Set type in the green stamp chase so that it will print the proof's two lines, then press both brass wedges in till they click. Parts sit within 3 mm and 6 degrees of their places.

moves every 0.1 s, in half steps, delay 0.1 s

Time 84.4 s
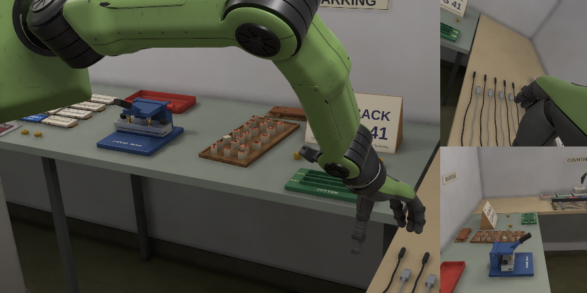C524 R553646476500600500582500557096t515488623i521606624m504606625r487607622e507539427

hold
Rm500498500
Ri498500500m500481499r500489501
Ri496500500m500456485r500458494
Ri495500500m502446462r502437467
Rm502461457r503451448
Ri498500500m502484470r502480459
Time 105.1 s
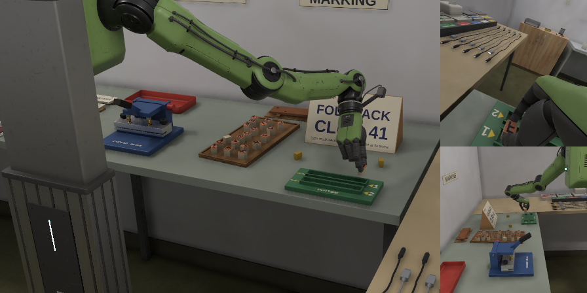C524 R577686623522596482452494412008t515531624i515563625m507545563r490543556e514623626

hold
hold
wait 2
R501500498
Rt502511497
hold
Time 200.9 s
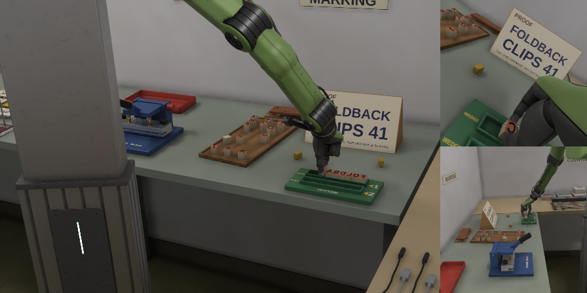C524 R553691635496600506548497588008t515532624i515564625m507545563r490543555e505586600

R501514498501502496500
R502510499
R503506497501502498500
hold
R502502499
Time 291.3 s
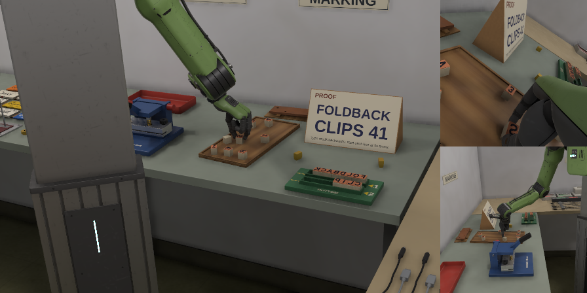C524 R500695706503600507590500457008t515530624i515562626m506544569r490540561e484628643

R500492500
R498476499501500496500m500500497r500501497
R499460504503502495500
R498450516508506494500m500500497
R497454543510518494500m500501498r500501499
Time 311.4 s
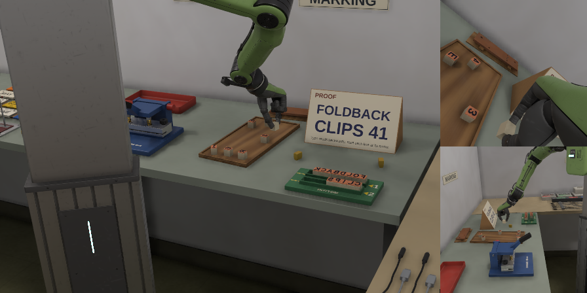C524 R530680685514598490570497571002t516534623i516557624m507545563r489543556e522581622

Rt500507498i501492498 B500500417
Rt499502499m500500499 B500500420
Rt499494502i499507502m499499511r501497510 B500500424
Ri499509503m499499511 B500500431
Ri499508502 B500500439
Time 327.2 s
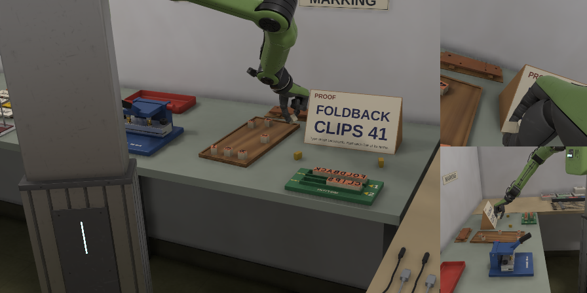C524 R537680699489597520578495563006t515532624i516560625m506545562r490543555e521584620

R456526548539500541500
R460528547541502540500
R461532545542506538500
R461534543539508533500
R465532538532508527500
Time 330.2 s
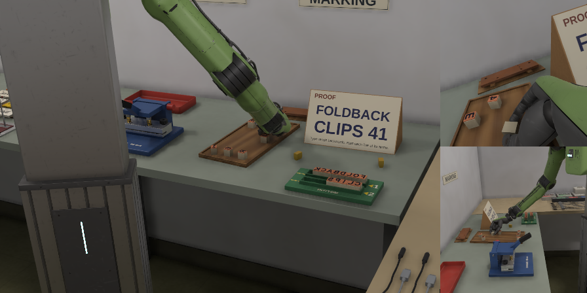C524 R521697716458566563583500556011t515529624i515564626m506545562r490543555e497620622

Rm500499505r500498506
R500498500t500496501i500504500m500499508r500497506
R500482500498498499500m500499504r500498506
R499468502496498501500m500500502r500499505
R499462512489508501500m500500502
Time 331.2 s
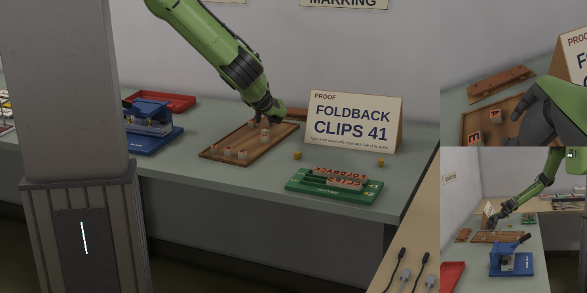C524 R521689723476579556596509528017t515525625i515569626m507543572r490540566e500617623

R515492514471548499500m500500502
R514492510471550500500
R511492505470550502500
R510494503470548504500
R506496500469546506500
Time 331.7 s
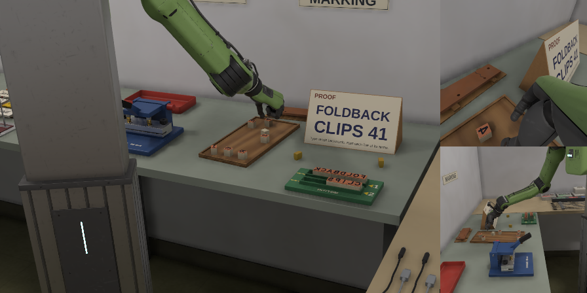C524 R525687725497591541598511483017t515525625i515569626m507543574r490540566e493624638

R502496499468546510500
R496498499468546512500
R492500498467546514500
R488500497467544516500
R485500494467542516500
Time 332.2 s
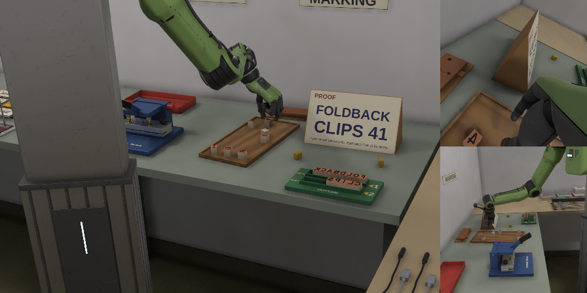C524 R524688724497599514581510442017t515525625i515569626m507543574r490540566e486625660

R482502489469540516500
R481504485471538515500
R484504483474532512500
R488502482481524509500
hold
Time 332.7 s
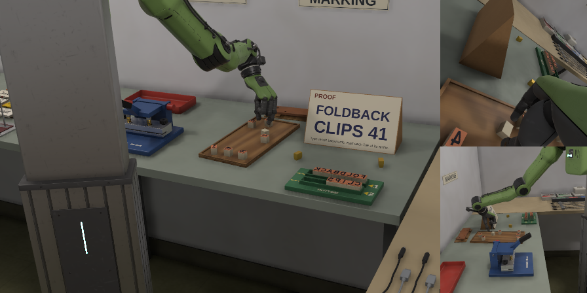C524 R520688720486599493558502419017t515525625i515569626m507543574r490540566e482618679

R498500493496504501500
hold
R501500498500500500500
hold
hold
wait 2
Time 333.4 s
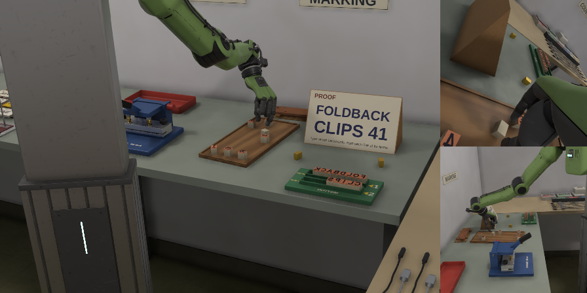C524 R519689719486599491557501418017t515525625i515569626m507543574r490540566e482617680

hold
R509500490498500499500
R516500479494502498500
R513500481
hold
hold
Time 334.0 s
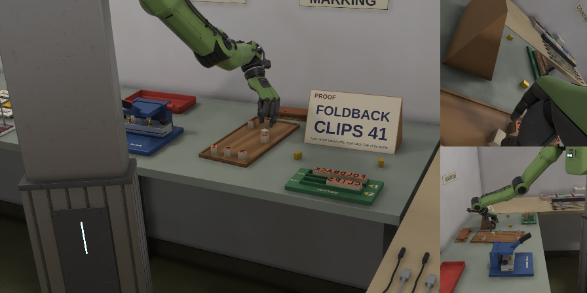C524 R522689716486598489556498417017t515525625i515569626m507543574r490540566e484617679

hold
hold
hold
R498500501
hold
hold
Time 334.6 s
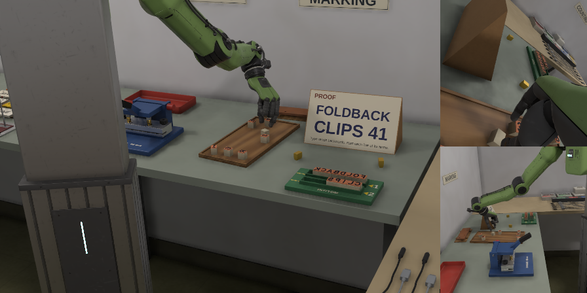C524 R522689716486598489556499417017t515525625i515569626m507543574r490540566e483617679

hold
hold
B500500505
B500500510
B500500511
hold
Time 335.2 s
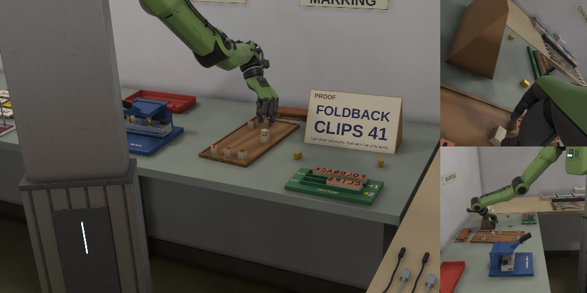C524 R520689718486598489558499418017t515525625i515569626m507543574r490540566e482617681

hold
hold
R504508493498500501500
R507516488497500503500
R509514488494500507500
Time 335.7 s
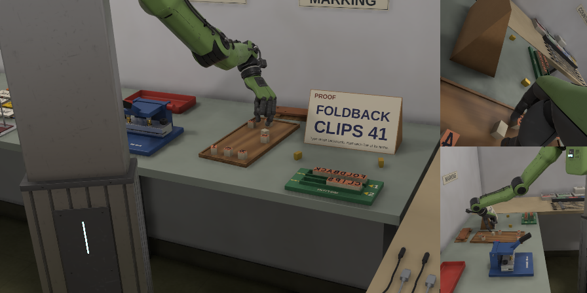C524 R520690718486598488558498419017t515525625i515569626m507543574r490540566e482617681

R506510493493500511500
R501512496499500504500
R499520498505500495500
R497522497508500492500
R499518498508500494500
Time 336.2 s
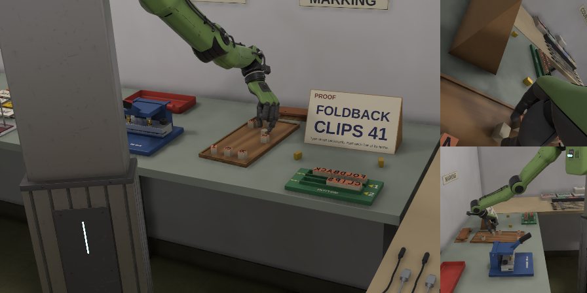C524 R521694716484598487558499419017t515525625i515569626m507543574r490540566e482616683

R498512499
hold
hold
Rt501505500i500495500
Rt500506500i500494500
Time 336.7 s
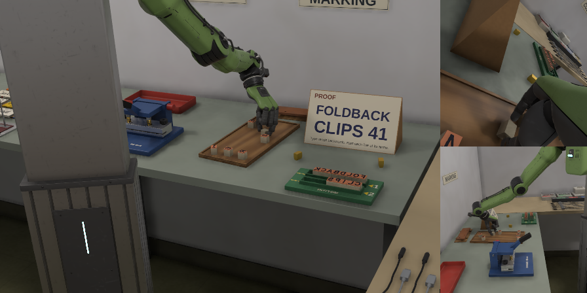C524 R520696716485598490558500419016t515525625i515569626m507543574r490540566e481617682

Rt500506500i500494500
Rt500501499i500498499
Rt501505498i501494498m500500499r500500499
Rt501509497i501490497m500500497r500500497
Rt501512497i501489497
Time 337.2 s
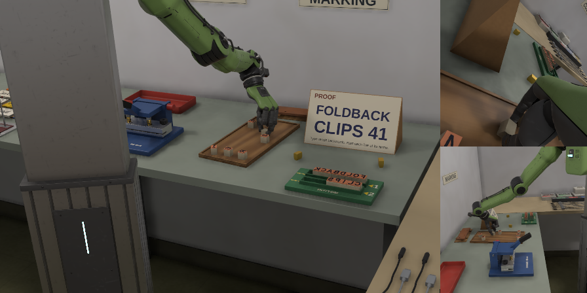C524 R520696716486598490558500419009t515530624i515563625m507543573r490540565e481617682

Rm500500497r500500497
Rm500500497r500500497
Rm500500497r500500497
Rm500500497r500500497
R500496500
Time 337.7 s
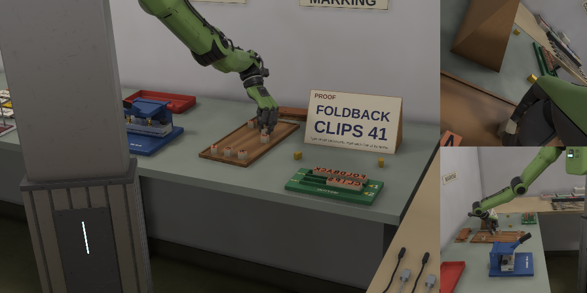C524 R520696716486598490558500419008t515531624i515563625m507544568r490540560e481617682

R499482502498500499500m500500497r500501497
R500468500497498497500
R505458497497490497500m500500497
R511458490499480498500m500501498r500501499
R519468482503466497500
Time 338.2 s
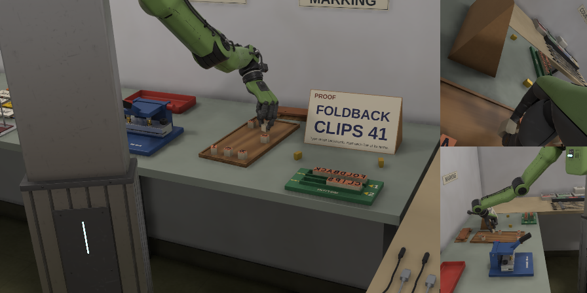C524 R521690716487598488560498420008t515531624i515563625m507544565r490541557e483619678

R526482474505454497500
R524490471505446497500m500501499r499502499
R522492473503444497500
R517490474503444495500
R513488475504444493500
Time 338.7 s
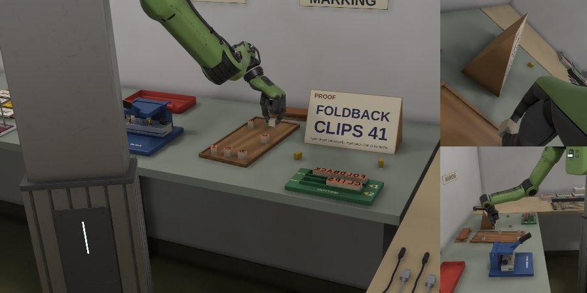C524 R527685709497599487589497455009t515531624i515563625m507545563r489544555e491623653

R512488472504444493500
R511488468502444492500
R511488466500446492500
R509488465498450491500
R506492471495458495500
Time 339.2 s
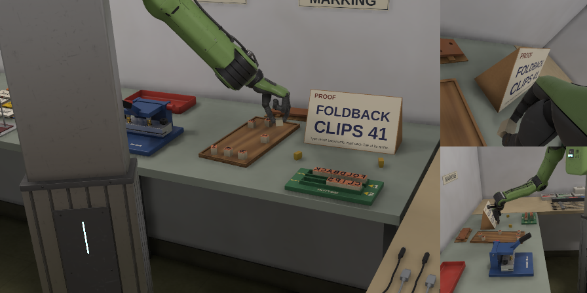C524 R531681701510599490599490503009t515531624i515563625m507545563r489544555e501616631

R504496478495470497500
R503498488497484497500
hold
R500500500500500500500
hold
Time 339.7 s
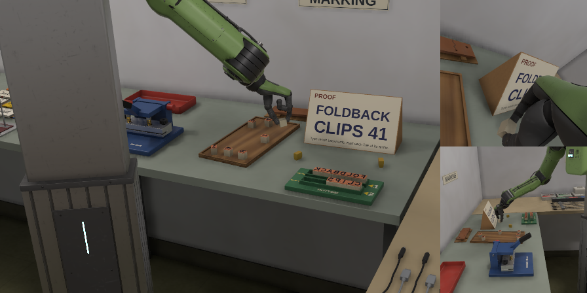C524 R532680697515598490597488522009t515531624i515563625m507545563r489544555e505612626

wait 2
B500500497
B500500485
B500500468
R501500496 B500500451
B500500439
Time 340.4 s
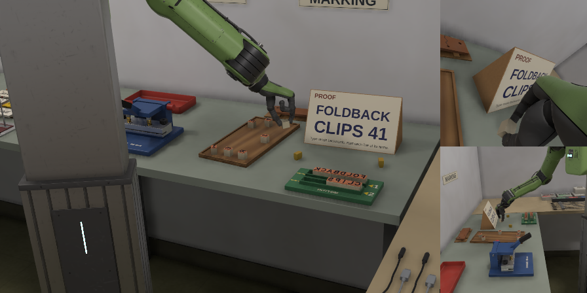C524 R535680692514598489598488518009t515531624i515563625m507545563r489544555e505612622

R501500496 B500500431
B500500428
R499500498500502500500 B500500430
B500500435
R500500500500500500500 B500500445
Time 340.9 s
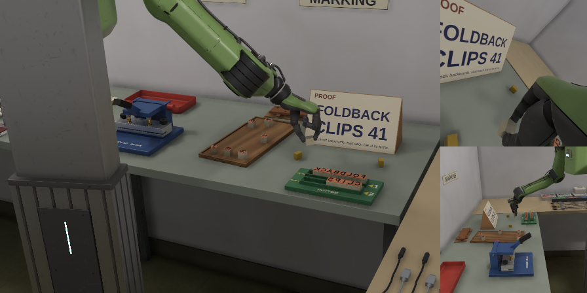C524 R550681654511598486599488491009t515531624i515563625m507545563r489544555e501612592

R499498502 B500500459
B500500476
R499498504
hold
hold
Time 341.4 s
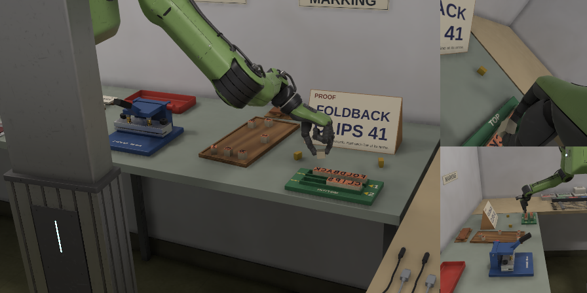C524 R552681638509598485597488481009t515531624i515563625m507545563r489544555e499612584

R499500502
hold
hold
R500504494498488499500
R502506486498474501500
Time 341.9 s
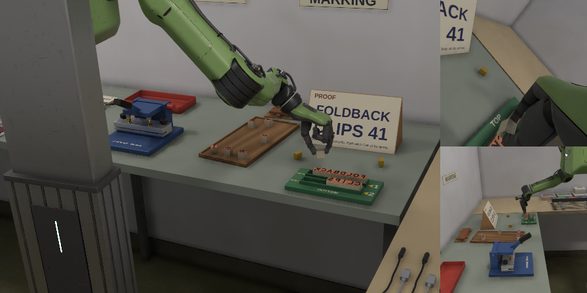C524 R552681639509598485598488482009t515531624i515563625m507545563r489544555e499612583

R502508476496460501500
R503508474495450503500
R503510474493442504500
R504508476492440506500
R503506480492440506500
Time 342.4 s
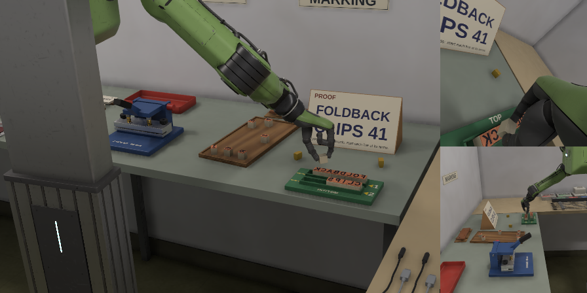C524 R553683633513598484598490518009t515531624i515563625m507545563r489544555e503601575

R501506482492442508500
R497506481493442512500
R497508479494442515500
R496508478494444515500
R494508476496448515500
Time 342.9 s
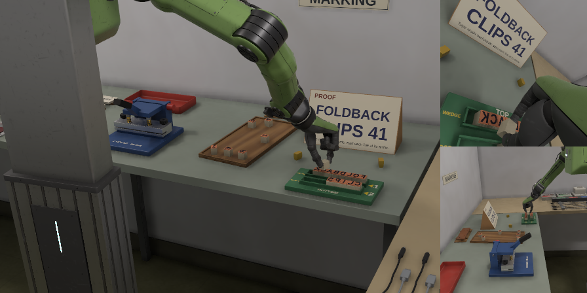C524 R553685628513598484576500566009t515531624i515563625m507545563r489544555e512583572

R492508477498458514500
R491506479499468512500
R493502486500482506500
hold
hold
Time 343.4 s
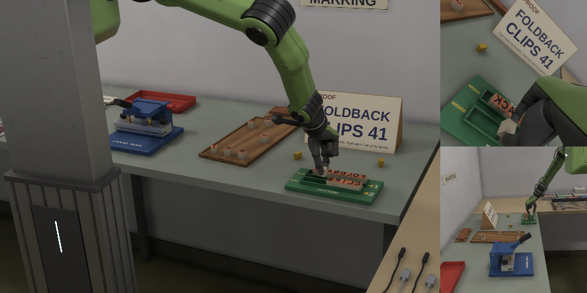C524 R552686623508599486549509587009t515531624i515563625m507545563r489544555e515576574

hold
R500506500503500497500
R499516502505500495500
R498520499508500494500
R498522499508500494500
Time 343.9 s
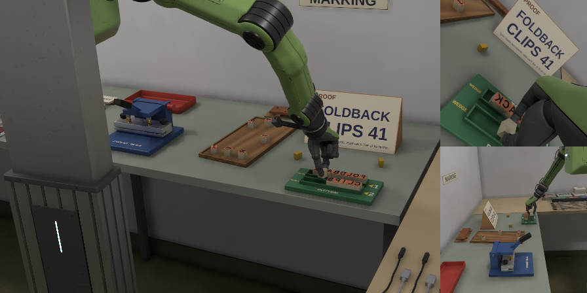C524 R552688623510599488549506587009t515531624i515563625m507545563r489544555e512581571

R498520499505500495500
R498516499503500495500
R500514500
R501512498503500497500
R503508497
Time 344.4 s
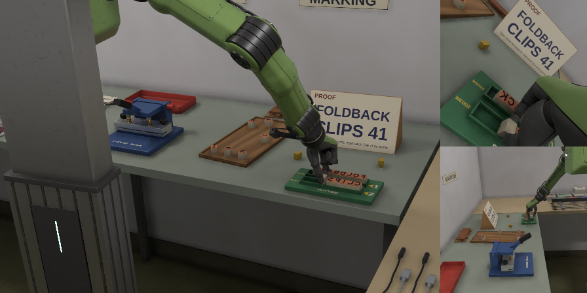C524 R552693623514599492549501587008t515531624i515563625m507545563r489544555e507587569

R503504497
R502502499
hold
hold
Rt500508498i501492498
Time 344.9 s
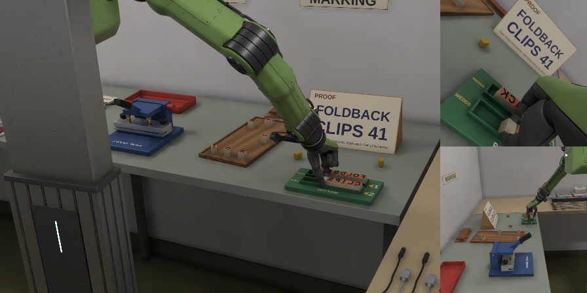C524 R552694623514599493549499587008t515531624i515563625m507545563r489544555e506589569

Rt500503499i501497499
Rt500499500i500501500
Rt500498500i500502500
Rt500498500i500502500
Rt500498500
R500498500t500497500i500503500
R501482498500500506500
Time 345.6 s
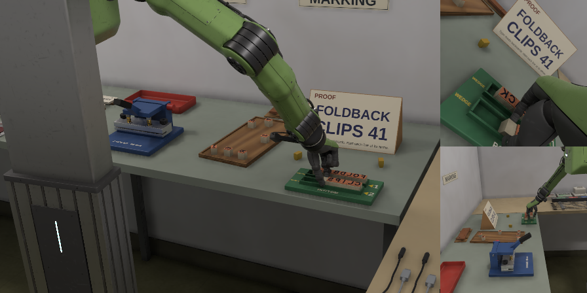C524 R552694622514599493549499587013t515528624i515566625m507545563r489544555e506589569

R504468501499502512500t500498500m500499504r500498504
R510460511500514515500t500498500i500501500m500498507r500499505
R513462520500530515500m499498507r500499505
R516474525504544507500m499500506r501499505
R516486525507552498500m500500505r501499505
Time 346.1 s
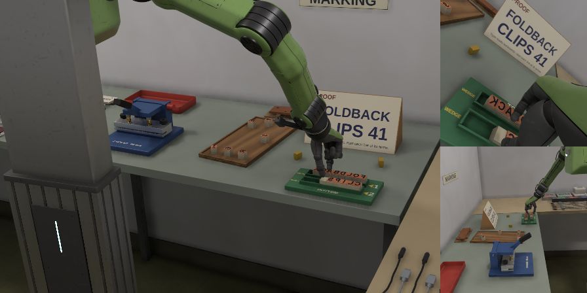C524 R554686625503600492560505580016t515525624i515569625m506543570r489542561e515578574

R515492523508556492500m500500502r500499504
R512494518509556490500m500500502
R508498515511556490500r500499501
R505500512511556490500
R502500509508554492500
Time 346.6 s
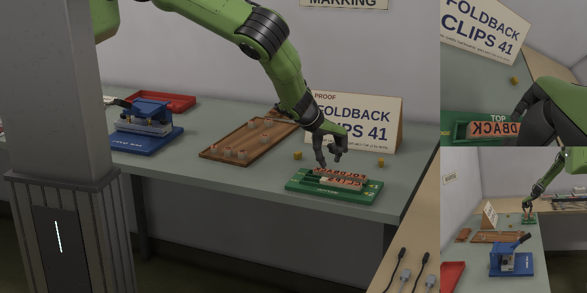C524 R558684630507600498591494541017t515525624i515569625m506543574r490540566e510587572

R500500506508550494500
R499500504505542495500
R499500502503532497500
R500498500501516498500
hold
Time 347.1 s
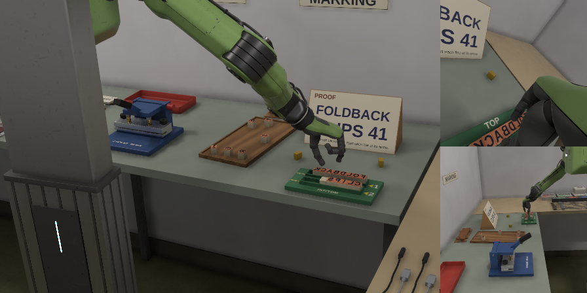C524 R558685631512599500599488504017t515525624i515569625m506543574r490540566e505597573

R502498501
R500500500500500500500
B500500501
B500500507
B500500519
R501500504 B500500534
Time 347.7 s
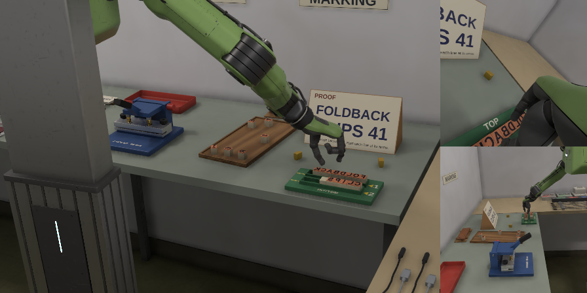C524 R558684633512599500599488505017t515525624i515569625m506543574r490540566e506596575

B500500547
B500500558
R499498502 B500500567
R498498501 B500500574
B500500578
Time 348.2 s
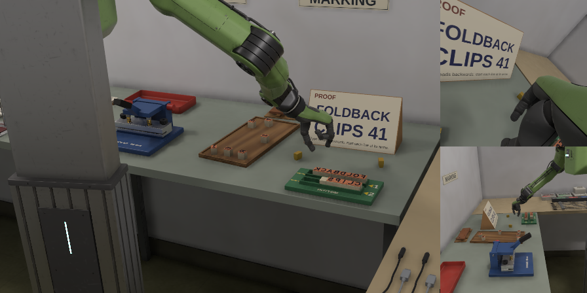C524 R552684663512599503596488524017t515525624i515569625m506543574r490540566e512597599

B500500579
R499500502 B500500577
B500500573
B500500567
B500500558
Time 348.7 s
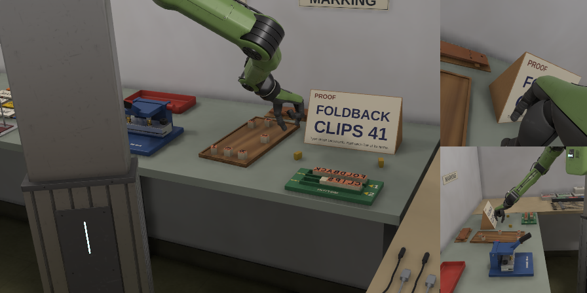C524 R536684700511599505587488547017t515525624i515569625m506543574r490540566e514597624

R501498498 B500500546
B500500533
R501500496 B500500520
hold
R503500497
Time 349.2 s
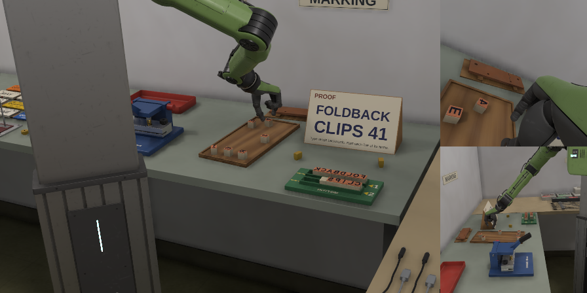C524 R522684719510599507579488560017t515525624i515569625m506543574r490540566e512597642

hold
hold
hold
R500500508504510501500
R499502518508524502500
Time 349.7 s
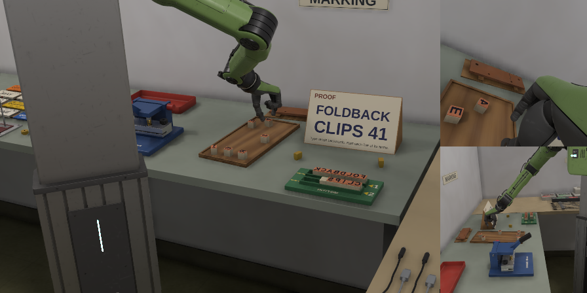C524 R523684719510599507579488560017t515525624i515569625m506543574r490540566e512597641

R500502529512538503500
R501504535512548503500
R502504540511554505500
R502504540509556505500
R502502538509558506500
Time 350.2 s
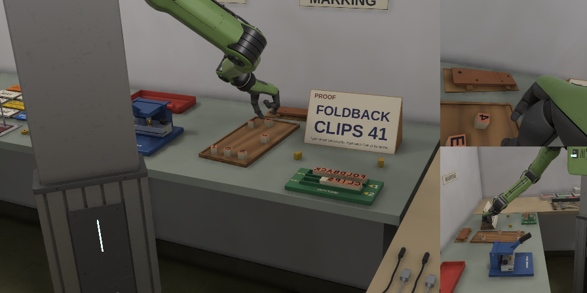C524 R523686727510599513596487523017t515525624i515569625m506543574r490540566e501613649

R501502535507558506500
R500502531504558507500
R500502529502558507500
R500502525502556507500
R499504520502556507500
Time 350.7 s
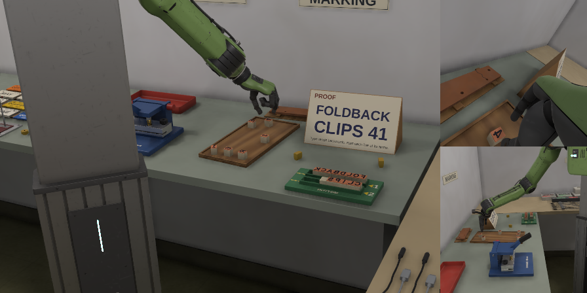C524 R523687736511599512596493471017t515525624i515569625m506543574r490540566e488620668

R498504516500556506500
R499504512499554504500
R497504505499544504500
R496504501499532502500
hold
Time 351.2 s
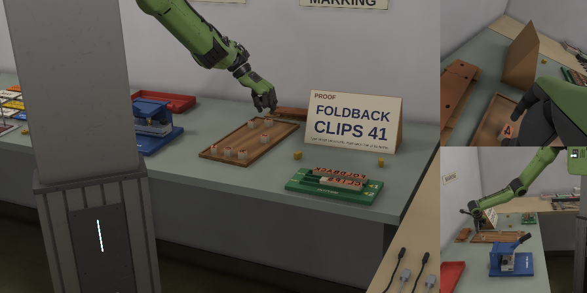C524 R523688739511599507574497433017t515525624i515569625m506543574r490540566e480618686

R501500498500506500500
hold
hold
R503504495503500495500
R507510488508500492500
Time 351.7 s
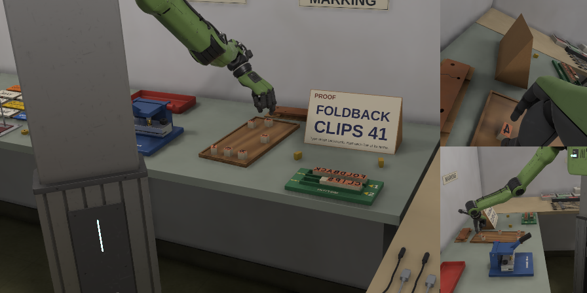C524 R523688739511599507570497429017t515525624i515569625m506543574r490540566e480618686

R508516486510500492500
R507516489
R505520497499500502500
R502522501494500509500
R501520502491500512500
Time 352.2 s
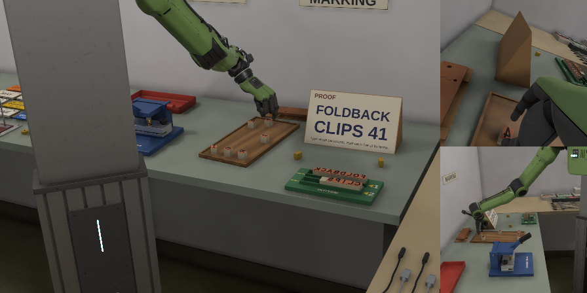C524 R525693737514598511570498429017t515525624i515569625m506543574r490540566e479618685

R501512502491500512500
R500504500494500507500
hold
R501500498
Rt501503500i500496500
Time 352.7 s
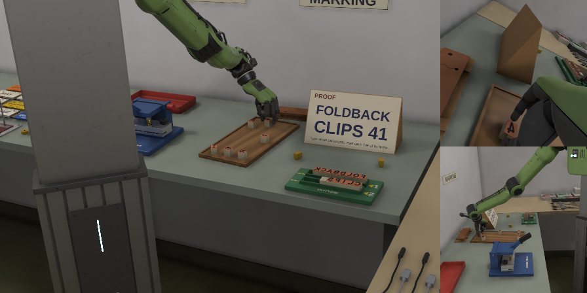C524 R524695737507600505570499429017t515525624i515569625m506543574r490540566e478616690

Rt501504500
Rt500504500i500495500
Rt500504500i500495500
Rt500503500i500495500
Rt500499500i500499500
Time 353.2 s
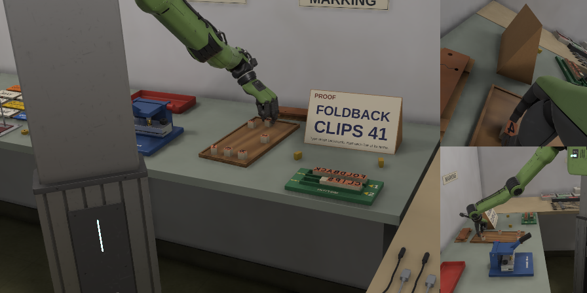C524 R525695737507600505570499429010t515529624i515564626m506543574r490540566e478616690

Rt500504499i500495498m500500499
Rt501509498i501492497m500500497r500500497
Rt501512497i502490497
Rm500500497r500500497
Rm500500497r500500497
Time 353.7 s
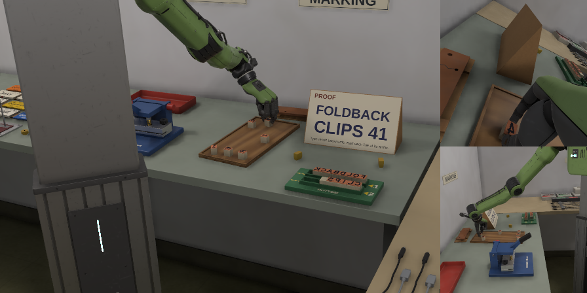C524 R525695737507600505570499429008t515530624i516562625m506543571r490540563e478616690

Ri501490497m500500497
Rm500500497r500500497
R498496501
R498484501499500498500m500500497r500501497
R498468499497498495500
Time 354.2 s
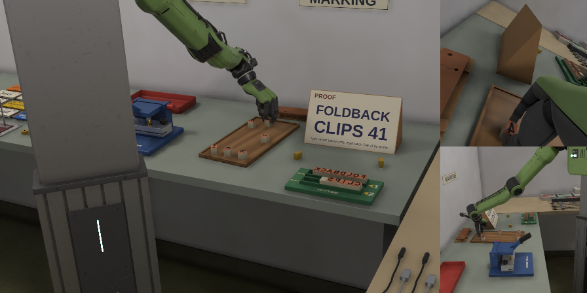C524 R524695737508600505570498429008t515530624i516562625m507544567r490540559e478616690

R502456499496492493500m500500497r500501498
R506456493496482493500
R512468487498466491500
R516482479498452491500m500501499r500501499
R518490472496446491500
